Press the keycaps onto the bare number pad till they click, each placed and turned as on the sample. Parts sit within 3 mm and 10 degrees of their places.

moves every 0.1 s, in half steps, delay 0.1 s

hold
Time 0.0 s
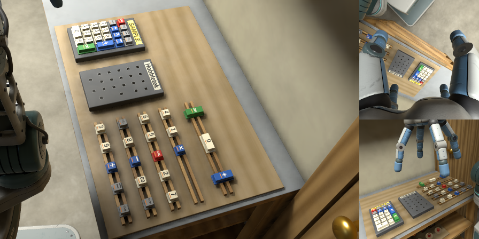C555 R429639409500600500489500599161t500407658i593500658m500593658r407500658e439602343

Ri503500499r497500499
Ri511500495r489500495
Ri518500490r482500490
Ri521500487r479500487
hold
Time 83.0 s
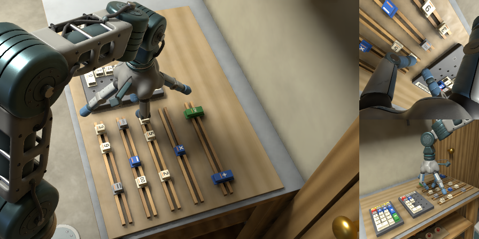C555 R494698394498600506467493594026t500477658i624500638m500522658r376500638e458605335

R526516461495500498500
R527516459495500498500
R524514465
R519512471496500500500
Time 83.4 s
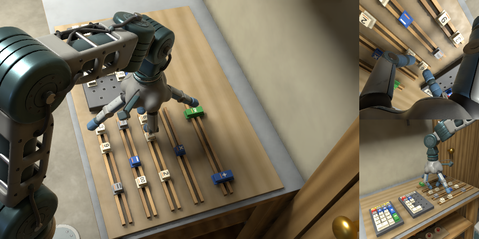C555 R499701387499600503466497594030t500476657i624500638m500525657r376500638e460605334

R514510478
R508506486498500499500
hold
R501500498
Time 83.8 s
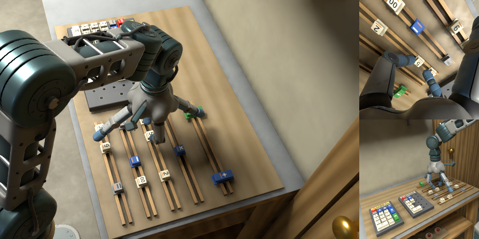C555 R503703382499600501466499594030t500476657i624500638m500525657r376500638e461606333

hold
hold
R500510500t500502500m500498500
R500520500t500504500m500495500
R500522500498500499500t500504500
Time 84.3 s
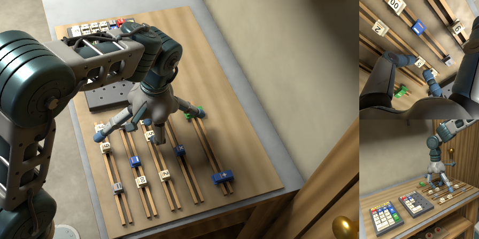C555 R503704382500600501466499594030t500476657i624500638m500524657r376500638e461606333

R500514500t500504500m500495500
R500506500t500505500m500495500
R500500500
R500488500t500503499i498500502m500495498r501500501
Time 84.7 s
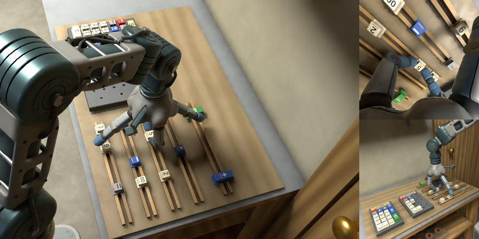C555 R503707382500600500466500594018t500481657i624500638m500518657r376500638e462606334

R498474504t500503498i495500505m500494497r504500503
R490462517504500502500t500504498i493500506m500493497r506500505
R477458536505500502500i493500505r507500506
R460466561509500504500i494500505r507500505
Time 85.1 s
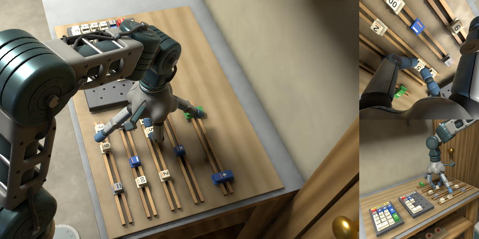C555 R502703383500600501466499594015t500483657i620500642m500517657r380500641e460605333

R447478579511500505500i493500505r507500505
R440490590514500504500i493500505
R440496591514500504500i497500502r507500504
R438500591515500507500i497500502
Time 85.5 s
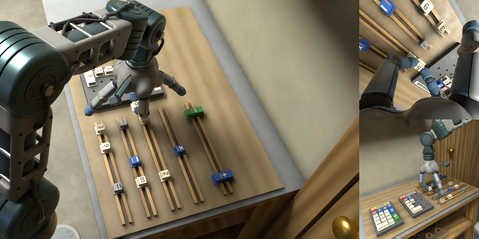C555 R492698399498600508467491594014t500483657i612500648m500516657r387500647e458605337

R441500588515500507500
R451504577514500504500
R461510559510498502500
R476518533
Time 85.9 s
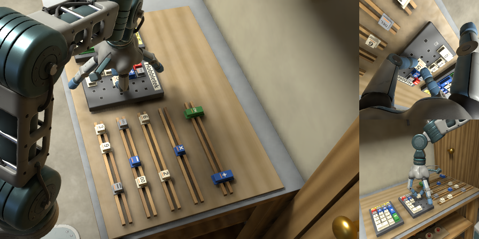C555 R479698417494598517467482593014t500483657i609500650m500516657r393500650e457605345

R492520514
R499516502
hold
hold
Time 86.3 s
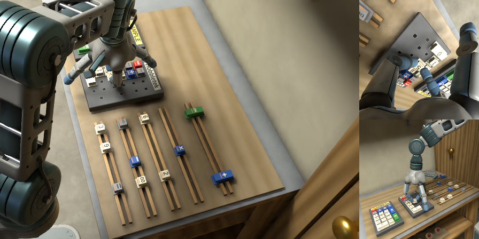C555 R476701421493598519467480592014t500483657i609500650m500516657r393500650e457606348

hold
R500502500
R500504500
R500508500
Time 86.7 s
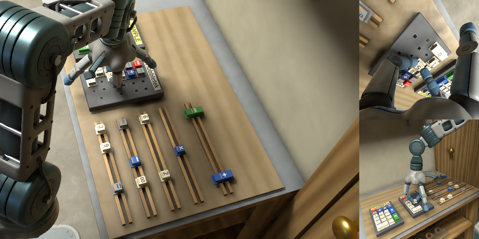C555 R476702421493598519467480592014t500483657i609500650m500516657r393500650e457606348

R500508500
hold
R500502500
hold
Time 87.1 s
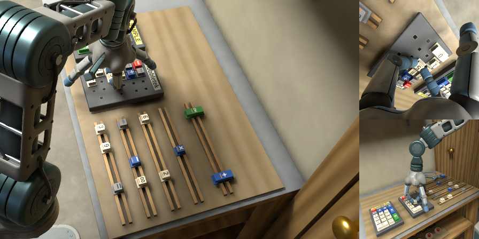C555 R476703421493598520467479592014t500483657i609500650m500516657r393500650e457607349

hold
Rt500503499i499500501m500496498
Rt500501500i499500500m500499500
Rt500499500i500500499m500501500
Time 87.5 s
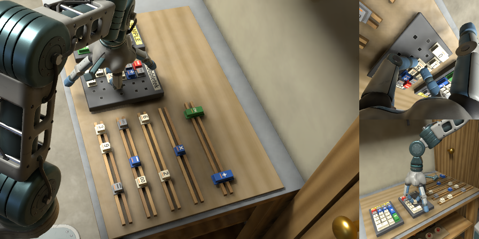C555 R476703421493598519467479592014t500483657i609500650m500516657r393500650e457607349

Rt500497500i501500499m500504500
Rt500495500m500505500
Rt500493500i507500496m500507500r492500495
Rt500496500i510500493r488500492
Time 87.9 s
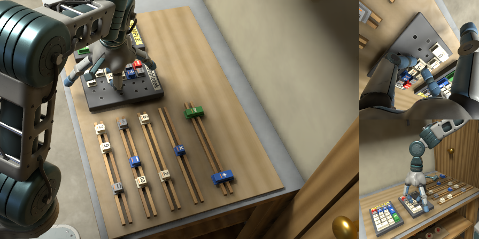C555 R476703421493598519467480592022t500479657i610500649m500519657r393500650e457607349

Rt500498500i511500491m500506501r487500491
R500498500i508500493m500502500
R501494498i506500495r494500495
R502492495497500501500
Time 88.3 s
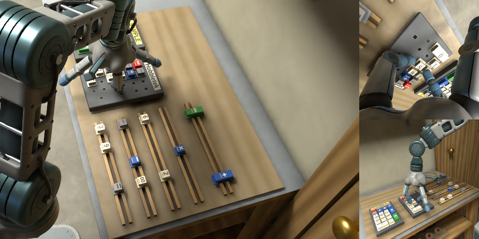C555 R476703421493598519466480592030t500476657i621500641m500525657r379500641e457607349

R505494483492500499500
R510498474491500496500i501500499
R505508478493500497500r499500499
R504516491
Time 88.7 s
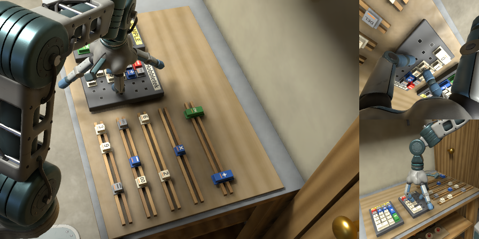C555 R477702417495599515466484593030t500476657i623500639m500525657r377500639e457606348

R501522498
R501526498m500501501
Rm500502502
R502518496m500503503
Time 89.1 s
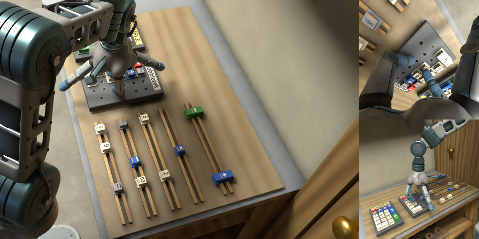C555 R477704418495599516466483592028t500476657i624500639m500522655r376500638e457606348

R502500495m500503504
R503482493m500504504
R510478483m500502503
R518482464496500498500m500500501
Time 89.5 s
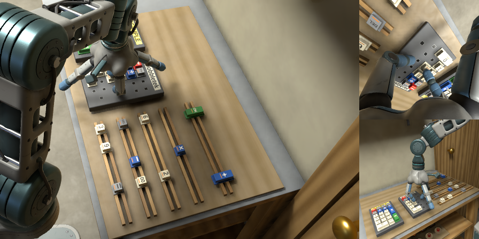C555 R478701416495599515466485593031t500476657i624500639m500526658r376500638e457606347

R535492437495500498500m500499499
R546496417492500499500
R550498408492502499500m500499499
R550498406493500497500
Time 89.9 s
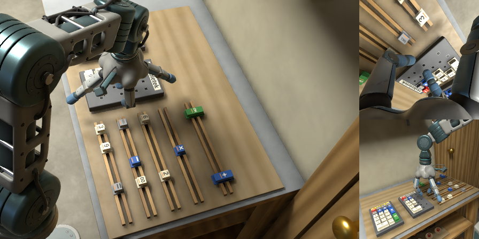C555 R486700402496599511466489593030t500476657i624500639m500525658r376500638e457605340

R550500406493500497500
R550500406495500498500
R552500407494500499500
R550500408492500499500
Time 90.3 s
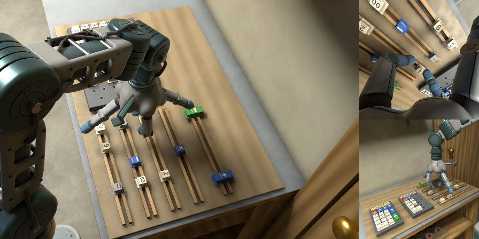C555 R497700383498600507466493594030t500476657i624500639m500525658r376500638e457604329

R550500408493502497500
R549502410493502497500
R544510421495500498500
R534518438495500498500
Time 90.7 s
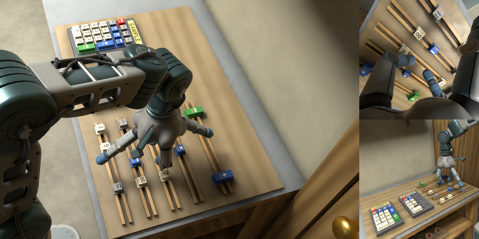C555 R508700364499600502466498594030t500476657i624500639m500525658r376500638e457604322

R522518460
R513512475
R505508489
R502502496
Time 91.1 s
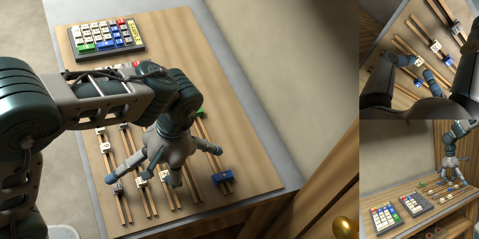C555 R512703356500600500466500594030t500476657i624500639m500525658r376500638e459604319

R500500500
hold
hold
R500512500t500505500m500494499
R500522500
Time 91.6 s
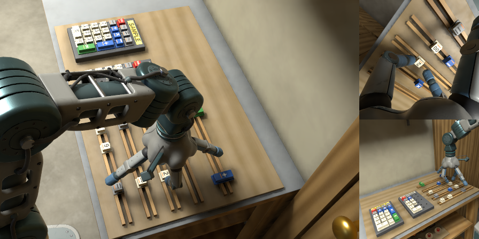C555 R512704356500600500466500594030t500476657i624500639m500525658r376500638e459604319

R500520500t500505500m500495500
R500512500t500505500m500496500
R500506500m500496500
R500500500t500503499i499500500m500495498r502500502
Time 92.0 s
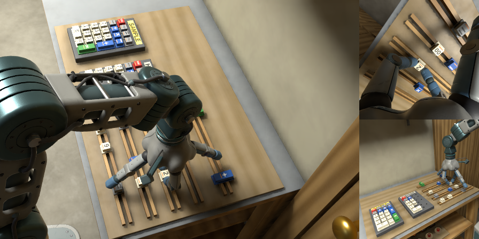C555 R512707356500600500466500594017t500483657i624500638m500518657r376500638e461605321

R500488500t500503498i496500503m500494497r506500505
R499476502t500504498i493500506m500493497r507500506
R491464516502500501500i494500505r507500505
R478458534i493500505m500494498r507500505
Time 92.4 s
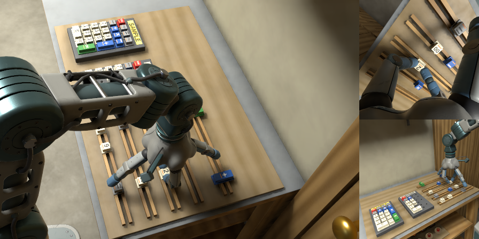C555 R512704356500600500466500594014t500484657i619500642m500517657r382500643e460604320

R463464558505500502500i493500505r507500505
R451476575507500503500i493500505
R446490583507500503500r505500503
R445498585507498503500i495500503r505500503e497502521
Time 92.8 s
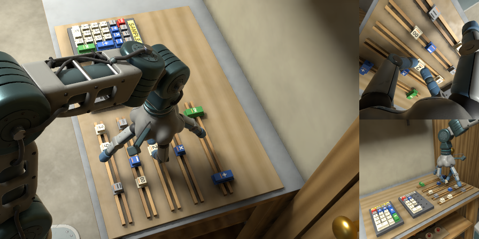C555 R504697369499600504467496594014t500484657i611500648m500517657r389500648e456603321

R445500585507498503500
R446500583509500504500
R444500587509500504500
R445500585509500504500
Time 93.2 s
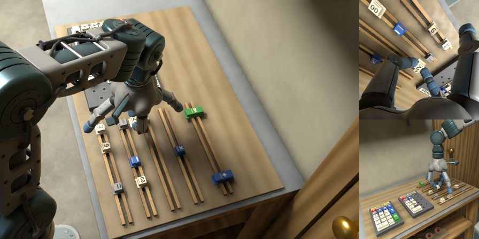C555 R491697387497600509466490594014t500484657i607500651m500517657r393500650e455603326

R447500586509500504500
R447500586509500504500
R445500585507500503500
R446500581508500501500
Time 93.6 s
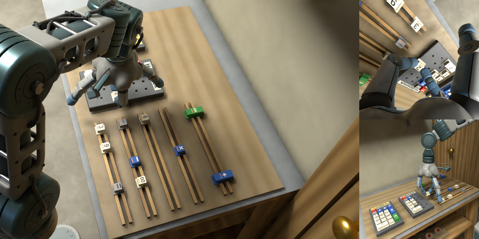C555 R480698405494599515467484593014t500484657i607500651m500517657r393500650e455604335

R454504569508500501500
R465510554
R479518532504498502500
R492520514
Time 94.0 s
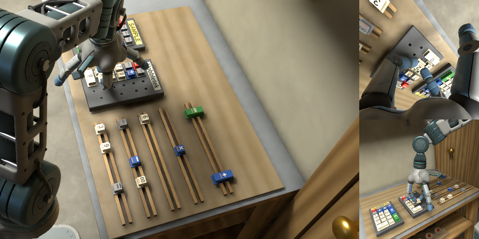C555 R470699418493598518467480592014t500484657i607500651m500517657r393500650e454605344

R500514500
R501504498
hold
hold
R500500500
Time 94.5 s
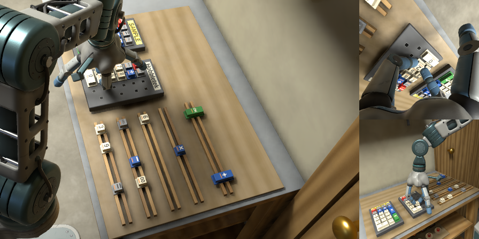C555 R470701419493598519467479592014t500484657i607500651m500517657r393500650e454605345

R500502500
R500506500
R500508500
R500510500
R500508500
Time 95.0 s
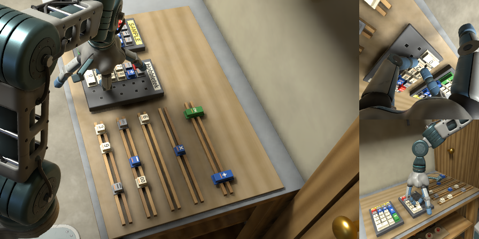C555 R470702419493598519467479592014t500484657i607500651m500517657r393500650e454605346

hold
hold
hold
Rt500502499m500497498
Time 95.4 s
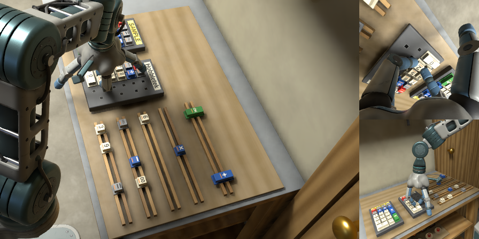C555 R470703419493598519467479592014t500484657i607500651m500517657r393500650e454605346

Rt500501500m500501500
Rt500498500m500502500
Rt500495500m500504500
Rt500492500i505500497m500507500r495500497
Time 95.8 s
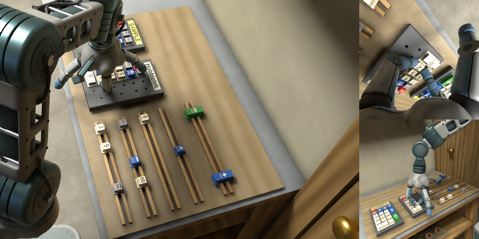C555 R470703419493598519467479592016t500483657i607500651m500518658r393500650e454605346

Rt500494500i510500493m500508500r490500494
Ri513500491r487500491
Ri511500492m500507501r489500492
R500496500i507500494m500501500r493500494
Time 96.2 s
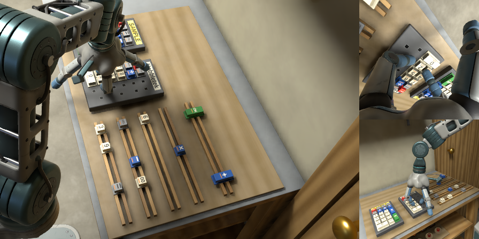C555 R470703419493598519467479592030t500476657i615500645m500524657r384500645e454605346

R501492498498500499500i505500496m500499500r496500496
R503492488496500498500
R509494475491500496500r498500498
R510502474490500498500m500499500
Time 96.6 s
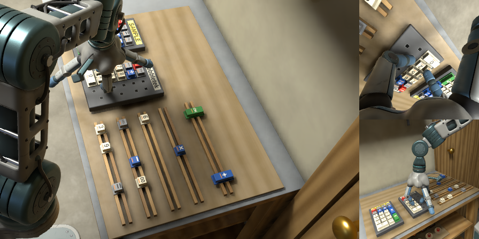C555 R470702418494598518466481592031t500476657i624500639m500526657r377500639e454605346

R504512486r499500499
R502520496498502499500
R501524498m500500501
R502526496
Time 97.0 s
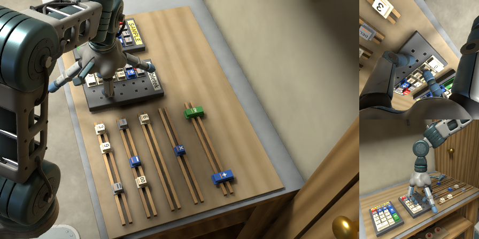C555 R471703415495599515466484593030t500476657i624500638m500524656r376500638e454605345

R502524496496500500500
R502512495m500503503
R502490495m500503504
R502480486
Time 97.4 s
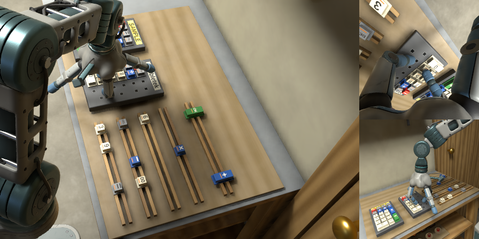C555 R471703415495599516466483593029t500476657i624500638m500523656r376500638e454605345

R506480472496500498500
R511488446495500498500m500499499
R516492420495500498500
R518496401495500498500
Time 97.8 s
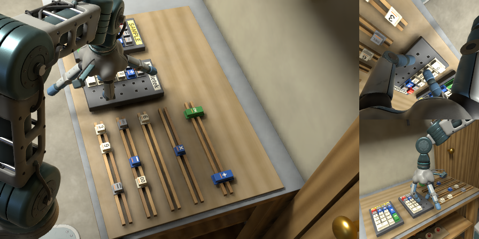C555 R473700409496599513467486593031t500476657i624500638m500525659r376500638e453604340

R520498395492500499500
R521500398492500499500
R521500398492500499500
R520500395492500499500
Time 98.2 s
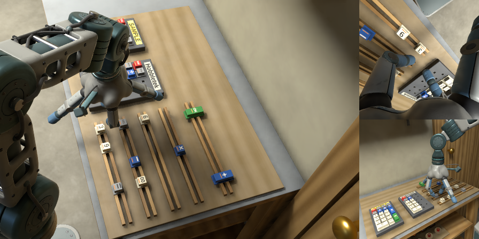C555 R477700388497600509466491594030t500476657i624500638m500524658r376500638e450602325

R520500397492500499500
R520500397493500497500
R520500397493500497500
R518504405493500497500
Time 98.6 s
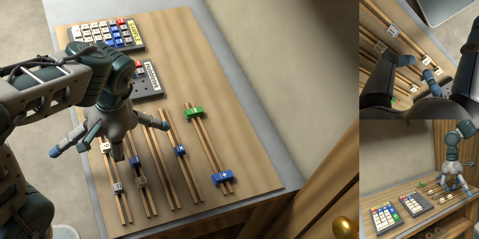C555 R482700366499600504466496594030t500476657i624500638m500524658r376500638e445602311

R516514424494500499500
R512520444
R507518464
R503510479
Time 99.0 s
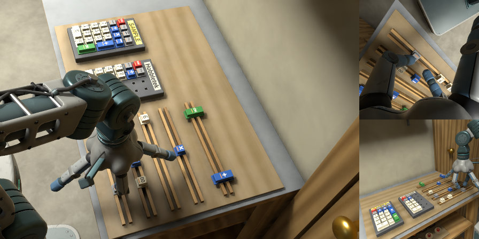C555 R486702349500600501466499594030t500476657i624500638m500524658r376500638e441602304

hold
hold
hold
R502512501t500504500m500495500
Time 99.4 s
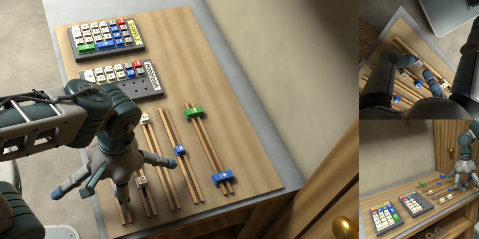C555 R486703346500600501466499594030t500476657i624500638m500524658r376500638e441602304

R502522501e518498504
R500520500t500504500m500495500
R501512498t500505500m500495500
R500506500m500495500
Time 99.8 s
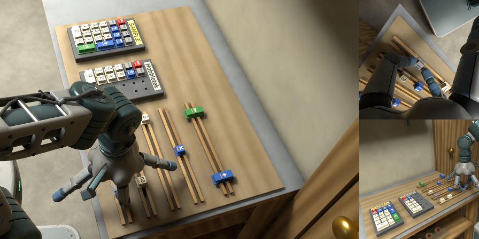C555 R486707346500600500466500594022t500479657i624500638m500520658r376500638e443602304

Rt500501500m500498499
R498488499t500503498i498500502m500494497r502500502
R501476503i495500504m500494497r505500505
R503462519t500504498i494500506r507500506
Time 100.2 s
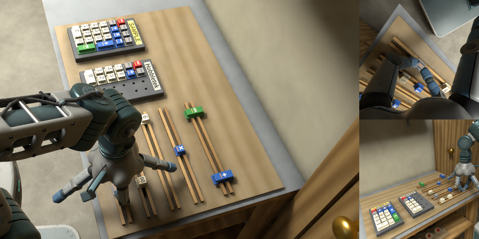C555 R486707346500600500466500594016t500482657i624500639m500517657r376500638e443602304

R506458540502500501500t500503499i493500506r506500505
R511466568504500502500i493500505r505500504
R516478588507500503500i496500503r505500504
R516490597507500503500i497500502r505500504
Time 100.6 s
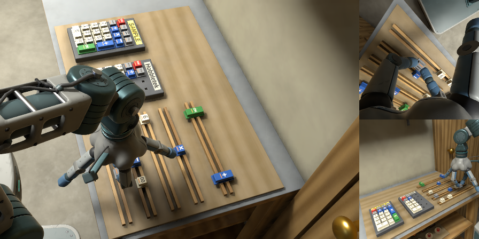C555 R487699354499600502466498594015t500483657i616500645m500516657r383500644e443602306

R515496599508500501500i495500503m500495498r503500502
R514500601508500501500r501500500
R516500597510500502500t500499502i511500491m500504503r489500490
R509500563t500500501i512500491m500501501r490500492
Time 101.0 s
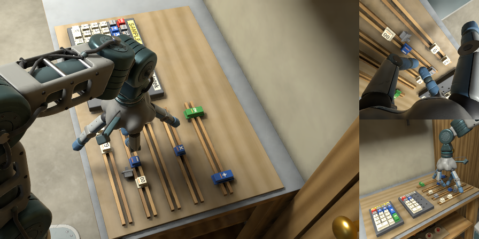C555 R490697375497600507466493594007t500485656i610500649m500511655r388500648e452602319

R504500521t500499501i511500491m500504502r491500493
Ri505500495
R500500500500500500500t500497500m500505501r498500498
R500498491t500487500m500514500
